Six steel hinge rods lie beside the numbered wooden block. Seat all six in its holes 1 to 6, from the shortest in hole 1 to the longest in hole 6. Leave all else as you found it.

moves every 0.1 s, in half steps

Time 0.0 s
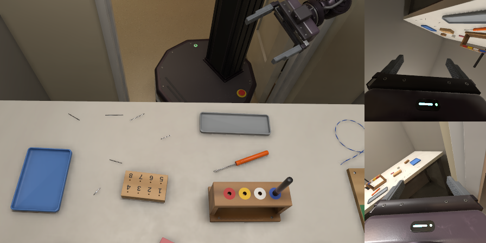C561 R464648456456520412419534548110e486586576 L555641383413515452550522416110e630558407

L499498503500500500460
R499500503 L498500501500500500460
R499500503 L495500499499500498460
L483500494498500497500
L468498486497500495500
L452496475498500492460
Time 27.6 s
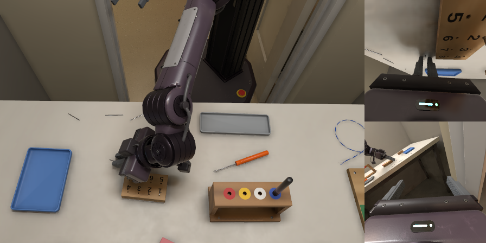C561 R464680456456520412419534548110e487619576 L470679319439578517473500404010e522607391

L501510502
L501504502
hold
hold
L501504502500500500490
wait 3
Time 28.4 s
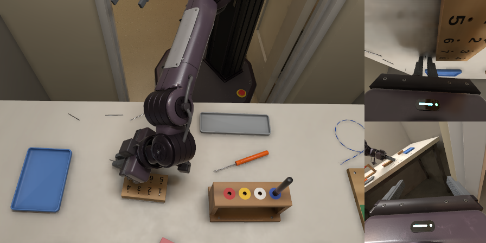C561 R464680456457520412419534548110e486619576 L470680319439577517473500404010e522606391

hold
hold
hold
L502504503499500494500
L501504502497500490500
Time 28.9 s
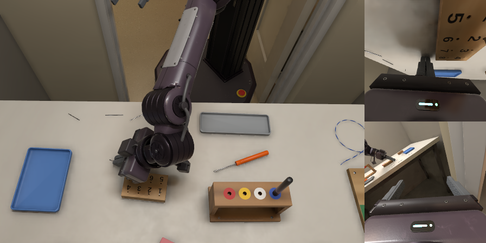C561 R464680456456520412419534548110e486619576 L470680319440579517473500404001e522606391

L499504503498500492500
hold
hold
L502504503
L502502503499500498500
L504492502499500494500
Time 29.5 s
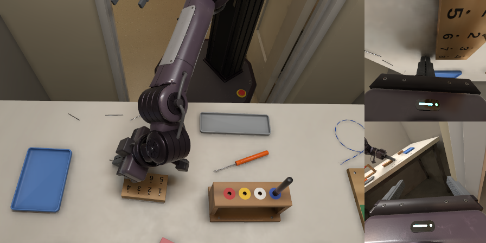C561 R464680456456520412419534548110e486619576 L470680319444581516473500404001e522607392

L504478500495502487500
L506460494483510487500
L509448492470524488500
L515448486455540494500
L519454482446550499500
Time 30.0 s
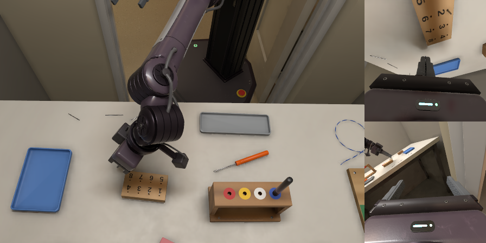C561 R464680456456520412419534548110e487619576 L472670317453588505456482412001e520611398

L523462477443556499500
L526466470442558497500
L527472467440556496500
L527476467437554496500
L525482469434552491500
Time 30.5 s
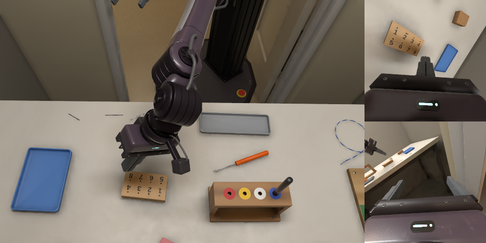C561 R464680456456520412419534548110e487619576 L479661308452584476419447476001e524620408

L525488469428550485500
L523494472424546478500
L521498476421540473500
L517502481424534466500
L512506488431528462500
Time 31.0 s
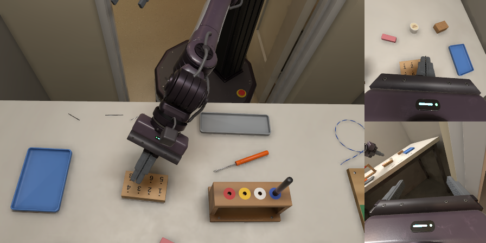C561 R464680456457520412419534548110e486619576 L484660301455569443411473537001e535631419

L506506494449518470500
L503504498469508479500
L503502501485502490500
hold
L503498501500500500500
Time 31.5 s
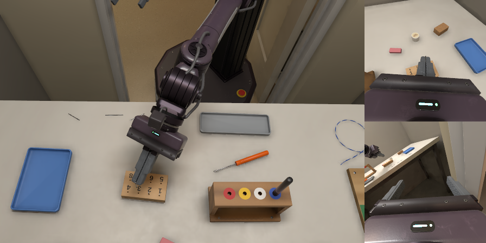C561 R464680456457520412419534548110e486619576 L485661300461559429413500548001e544635421

hold
L500500500
L500516500
L503532501
L504536500
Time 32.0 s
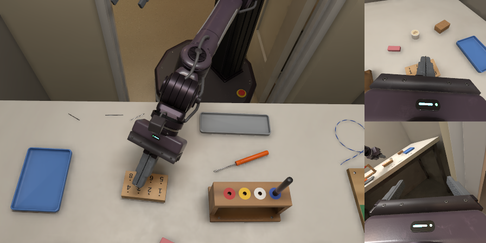C561 R464680456457520412419534548110e486619576 L485666300461559429413500549001e545635421

L503532501
L503522501
L501514502
L501506502
L501502502
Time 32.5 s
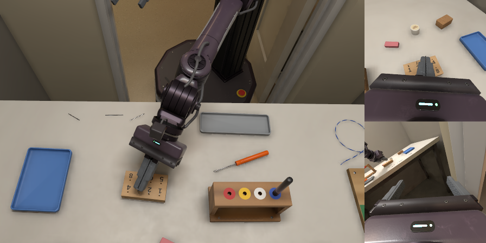C561 R464680456457520412419534548110e486619576 L485671300461559429413500548001e545635421

L501502502
L501502502
hold
hold
L501500502
L501504502
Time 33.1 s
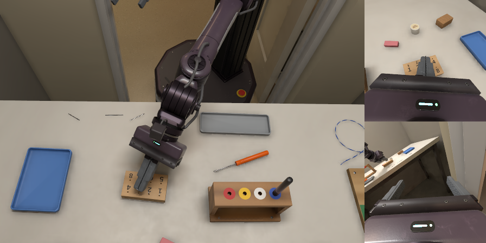C561 R464680456457520412419534548110e486619576 L485672300461559429413500548001e545635421

L501506502
L503508501
L503508501
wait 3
L501498502500500500510
hold
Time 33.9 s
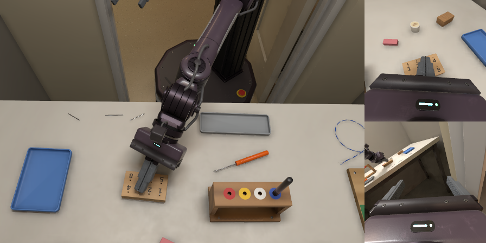C561 R464680456457520412419534548110e486619576 L485674300461559429413500548001e545635421

hold
hold
hold
hold
L502494503500504500500
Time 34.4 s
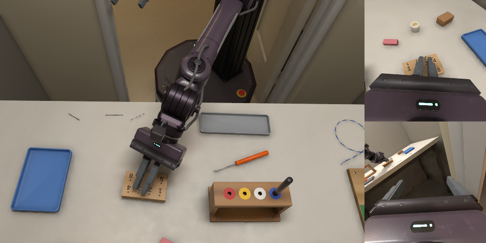C561 R464680456457520412419534548110e486619576 L485674300461559430413500549011e545635421

L502488508500512500500
L500480516502522503500
L494476529508530509500e499500503
L485478541522530522500
L475482552543524537500
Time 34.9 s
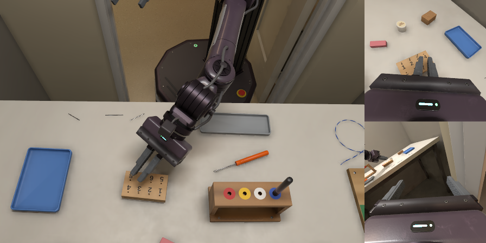C561 R464680456456520412419534548110e487619576 L483669306443560444425489565011e545635421

L464488561565516543500
L455492569579508539500
L449494570587502529500
L444496573593496519500e427440452
L443498572593488507500e438444470
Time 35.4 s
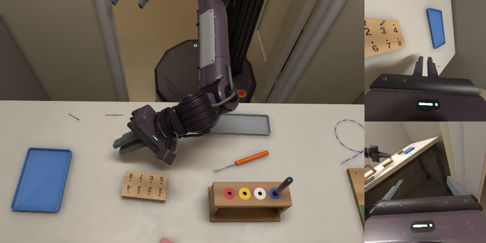C561 R464680456456520412419534548110e486619576 L470668325421561496440425527011e525622410

L441500573594482498500
L444504566591476488500
L447508560588472480500
L454508548587464474500
L461510540584458469500
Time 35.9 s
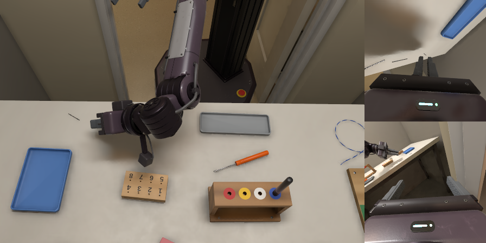C561 R464680456456520412419534548110e487619576 L457670340426562526434440455011e517614409

L468512528577458466500
L477512516567460465500
L486510508552468469500
L495506503534478480500
L498500501519488489500
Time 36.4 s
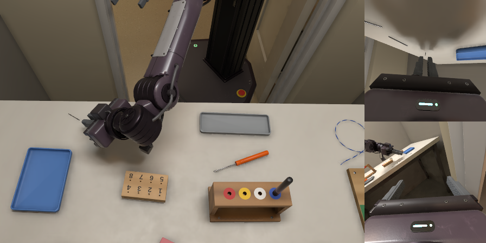C561 R464680456457520412419534548110e487619576 L450673344434563540448499415011e517612404

hold
L501498502500498500500
hold
hold
L484506512
